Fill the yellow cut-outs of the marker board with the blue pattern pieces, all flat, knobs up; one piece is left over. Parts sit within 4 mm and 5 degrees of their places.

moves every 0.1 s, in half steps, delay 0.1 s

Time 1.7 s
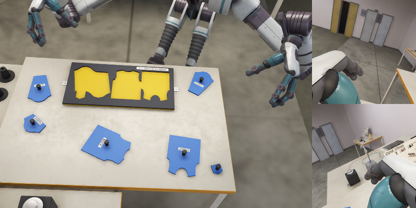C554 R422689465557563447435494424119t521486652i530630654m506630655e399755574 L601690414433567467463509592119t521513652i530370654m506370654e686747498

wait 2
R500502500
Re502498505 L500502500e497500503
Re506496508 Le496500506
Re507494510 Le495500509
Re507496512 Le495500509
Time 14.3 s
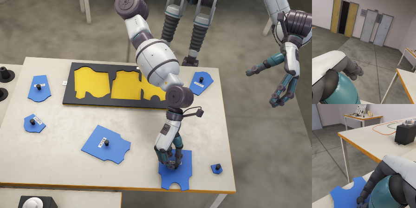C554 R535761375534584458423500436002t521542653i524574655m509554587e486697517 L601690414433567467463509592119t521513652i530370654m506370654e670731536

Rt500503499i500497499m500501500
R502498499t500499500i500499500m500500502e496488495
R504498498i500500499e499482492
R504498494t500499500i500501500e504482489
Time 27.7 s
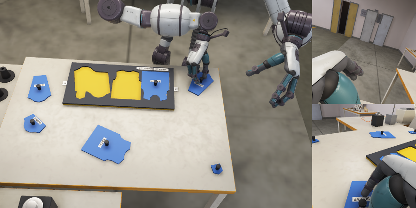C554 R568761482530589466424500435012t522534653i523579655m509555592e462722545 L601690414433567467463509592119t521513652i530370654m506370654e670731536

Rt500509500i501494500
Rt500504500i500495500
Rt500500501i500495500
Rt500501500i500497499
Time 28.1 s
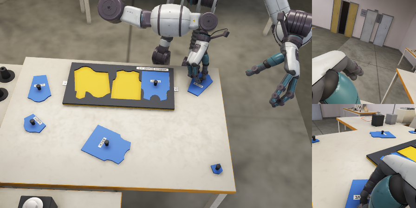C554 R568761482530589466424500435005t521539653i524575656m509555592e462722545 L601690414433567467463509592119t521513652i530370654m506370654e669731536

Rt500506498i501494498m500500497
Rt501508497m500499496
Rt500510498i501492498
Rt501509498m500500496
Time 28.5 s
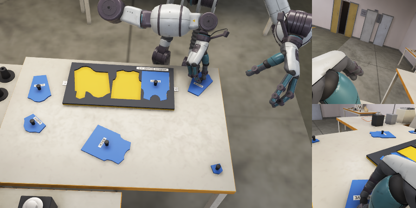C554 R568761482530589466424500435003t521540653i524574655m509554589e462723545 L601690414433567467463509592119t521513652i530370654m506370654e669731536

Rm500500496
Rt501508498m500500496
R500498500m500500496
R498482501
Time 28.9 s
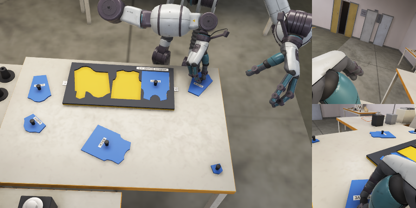C554 R568761482530589466424500435003t521541653i524574655m509554584e462722545 L601690414433567467463509592119t521513652i530370654m506370654e669731536

R494464501500498500500m500500496
R476446500500496500500e468474492
R450438500500492500500m500501497e442462497
R419450500500490500500e411458517
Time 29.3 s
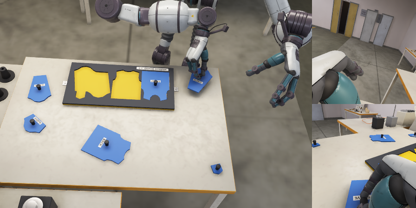C554 R563751482531589466426500432003t521541653i524574655m509555580e456718544 L601690414433567467463509592119t521513652i530370654m506370654e669731536

R398474501500490500500e391458541
R387488502499490498500e383456558
R385494502499490498500e384452569
R385500502500490500500e390450577
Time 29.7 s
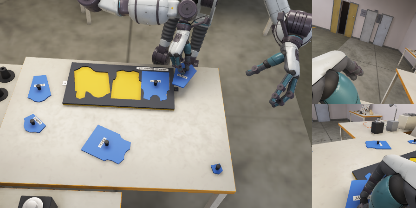C554 R541747482534589468431500427004t521541653i524574655m509555579e432709555 L601690414433567467463509593119t521513652i530370654m506370654e669731536

R387500502500490500500e397446583
R387498502499490498500e403442587
R385500502501490497500e410440590
R385498502500490500500e418438591
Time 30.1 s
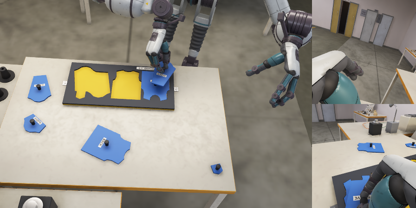C554 R517747483536589471437501422004t521541653i524574655m509555579e412697573 L601690414433567467463509593119t521513652i530370654m506370654e669731536

R385498502500490500500e427436591
R385500502500490500500e435436592
R385500502499490498500e446436591
R385498502499490498500e454438588
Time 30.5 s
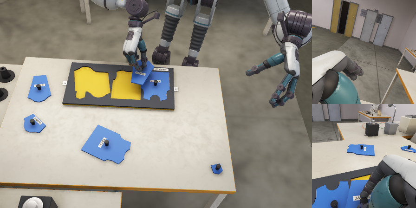C554 R493747483538588474443500418004t521541653i524574655m509555579e398683592 L601690414433567467463509592119t521513652i530370654m506370654e669731536

R385498502500490500500e462440582
R385498502500490500500e468442575
R384496501499490498500e474444570
R386502504501492497500e480450563
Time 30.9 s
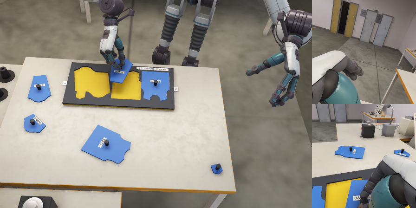C554 R469747484541588477449501414004t521541653i524574655m509555579e391671608 L601691414433567467463509593119t521513652i530370654m506370654e670731536

R387500502500490500500e486452557
R387502502500490500500e488454547
R390506503500490500500e490460537
R407520502500490500500e494472522
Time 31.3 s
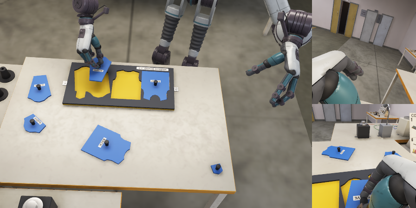C554 R446748484543588480456501410004t521541653i524574655m509555579e389662618 L601691414433567467463509592119t521513652i530370654m506370654e670731536

R428526499499492498500e497482508
R458528499500494500500
R484526503
R497506499
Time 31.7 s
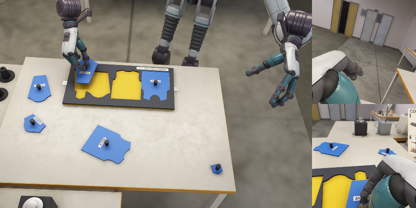C554 R436754484544588482460501408004t521541653i524574655m509555579e388660619 L601690414434567467463509592119t521513652i530370654m506370654e670731535

Rt502508498
hold
hold
R498504490
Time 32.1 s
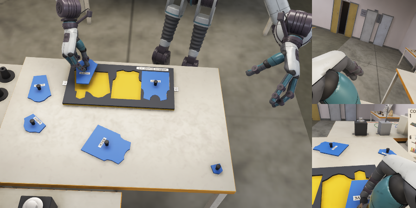C554 R436754484543588482460501408004t521541653i524574655m509555579e388660619 L601690414433567467463509592119t521513652i530370654m506370654e670731535

R495508478503498501500
R493510475505498502500
R493508475
R496512486503500501500
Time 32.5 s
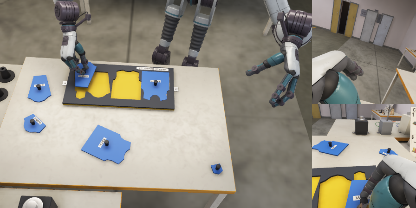C554 R434756480543589484461503408004t521541653i524574655m509555579e388661613 L601690414434567467463509592119t521513652i530370654m506370654e670731535

R498512496
R497510499
R498506495
R500504491
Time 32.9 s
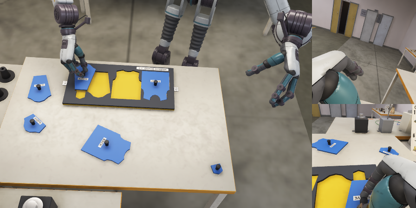C554 R434758479543589484461503408004t521541653i524574655m509555579e389662612 L601690414434567467463509592119t521513652i530370654m506370654e670731535

R501504493
R501504497496500500500
R500504500494500501500
R500506504494500501500
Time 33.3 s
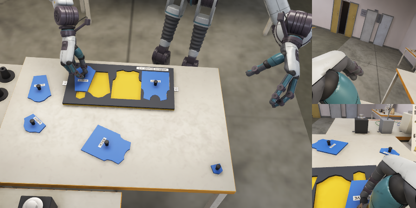C554 R434759478543589483461501408004t521541653i524574655m509555579e389663612 L601690414433567467463509592119t521513652i530370654m506370654e670731535

R500504504494500501500
hold
hold
hold
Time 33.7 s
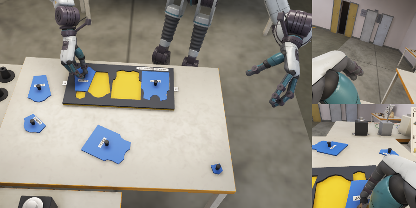C554 R434760478542588480461498408004t521541653i524574655m509555579e389664613 L601690414433567467463509592119t521513652i530370654m506370654e670731535

R498502501t502506498i501494498
Rt500502500i500498500
Rt500499500i500501500
hold
R500500500t500499500i500501500
Rt500499500
R498496501t500497500i500503500
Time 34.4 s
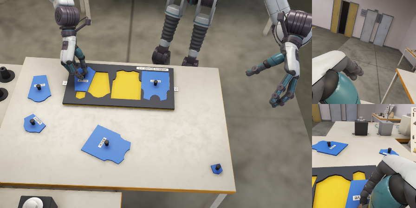C554 R434760478542588480461498408006t521539653i524576656m509555579e389664613 L601690414433567467463509592119t521513652i530370654m506370654e670731535

R495492504t500493500i499507499m500500502
R484480509t500492500i499508499m500497505
R474468516t500495500m500499508
R469462518m500500508
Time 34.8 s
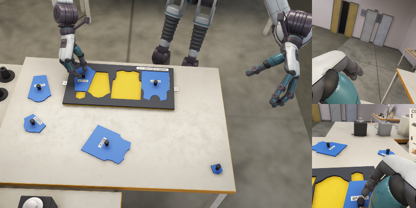C554 R431756480542588480461498408017t521532653i523584655m509553584e388661616 L601690414433567467463509592119t521513652i530370654m506370654e670731535

R469466518m499501508e494464522
R479478511m499500503
Rm500500503
Rm500500502
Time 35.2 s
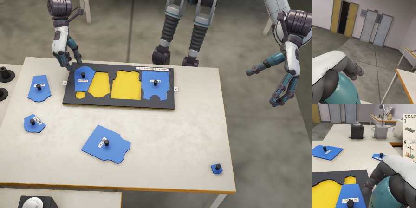C554 R427751483542588480461498408018t521531653i523585655m508554591e388656619 L601690414433567467463509592119t521513652i530370654m506370654e669731536

hold
hold
hold
R488492497499510498500
R474486492501520497500
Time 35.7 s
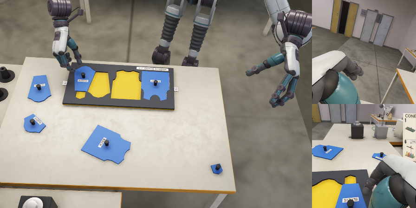C554 R426751482542588480460498408018t521531653i523585655m508554592e388657620 L601690414433567467463509592119t521513652i530370654m506370654e670731536

R452480486501530497500
R433476481499536498500
R418482477499540498500
R414490474499540498500
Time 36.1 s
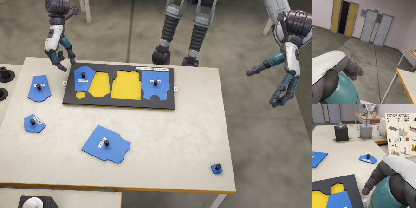C554 R415747479539587471441499419018t521531653i523585655m508554592e388658622 L601690414433567467463509592119t521513652i530370654m506370654e669731536

R414500472499540498500
R414508472499540498500e503514477
R416524473498542501500e504522470
R423538475498540501500
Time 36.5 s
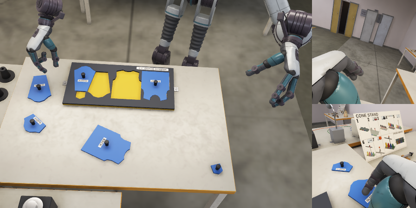C554 R396747473531587461420501440018t521531653i523585655m508554592e389662618 L601690414434567467463509592119t521513652i530370654m506370654e669731536

R446542482500534500500
R464526487498528501500
R484514494498516501500
R496506500
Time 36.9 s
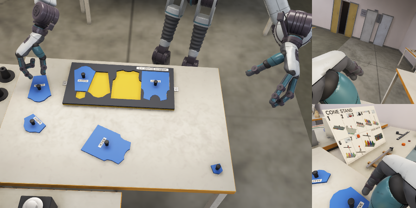C554 R386754469522586454409501459018t521531653i523585655m508554593e390667613 L601690414434567467463509592119t521513652i530370654m506370654e670731535

hold
hold
R507518482
R512532467t500502500i500499500
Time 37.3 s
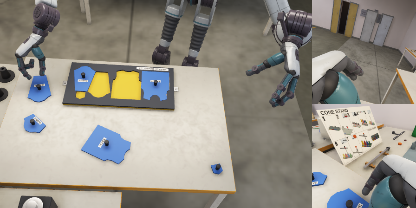C554 R385754469521586454408501460018t521531653i523585655m508554593e390668612 L601690414433567467463509592119t521513652i530370654m506370654e669731536

R515538460t500501500
R511530465t500504499i500496499m500500499
R507522477t500501500i500499500m500500501
R504512489t500504500i500496500
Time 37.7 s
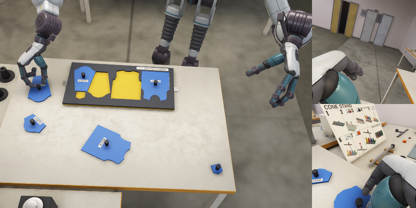C554 R388761461521586454409501459014t521534653i523582654m508554592e392673604 L601690414434567467463509592119t521513652i530370654m506370654e670731536

R501504497t500507501i501494501
Rt500510500i501491500
Rt500501500i500499500m500501500
Rt501505498i501494498m500500498
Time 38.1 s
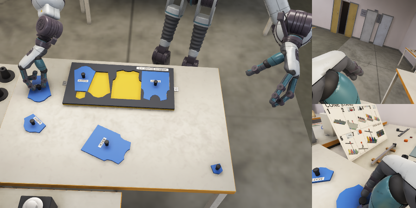C554 R389762460521586454409501460004t521541654i524576655m508554593e393674604 L601690414433567467463509592119t521513652i530370654m506370654e670731536

Rt501508498i501492498m500499496
Rm500499496
Rm500500496
Rm500500496
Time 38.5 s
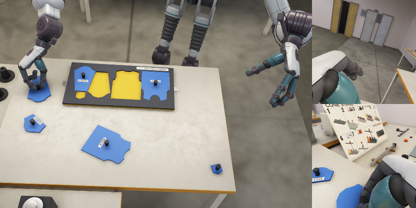C554 R389762460521586454409501460002t521542653i524575655m509554589e393674604 L601690414433567467463509592119t521513652i530370654m506370654e670731536

Rm500500496
Rm500500496
R500496500e498490496
R502480499m500500496
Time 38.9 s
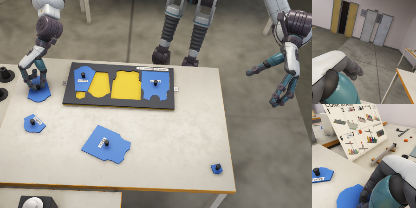C554 R389762460521586454409501460002t521542653i524575655m509554584e392673603 L601690414433567467463509592119t521513652i530370654m506370654e669731536

R504462500500502500500
R524448505502506499500t501506498m500500496
R544438507500508500500
R571448508500508500500m500501498
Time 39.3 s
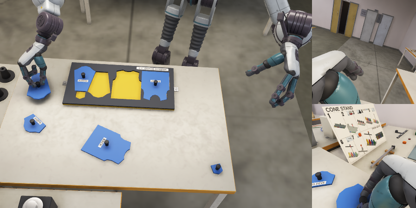C554 R392754460520586453407501462002t521542653i524575655m509554580e391670605 L601690414433567467463509592119t521513652i530370654m506370654e669731536

R591472513500508500500e499500494
R603492511502508499500e504508483
R603498511502508499500e507516477
R605500511500508500500e510522474
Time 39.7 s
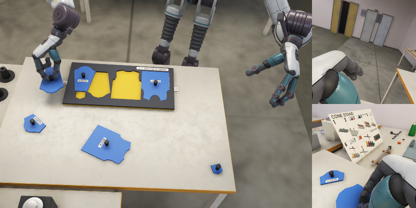C554 R410748463517586452405501468003t521542653i524575655m509555579e392671603 L601690414433567467463509592119t521513652i530370654m506370654e670731536

R606504512500508500500e512526468
R606502512500508500500e516528462
R604500513502508499500e518528457
R604504513502508499500e521532454
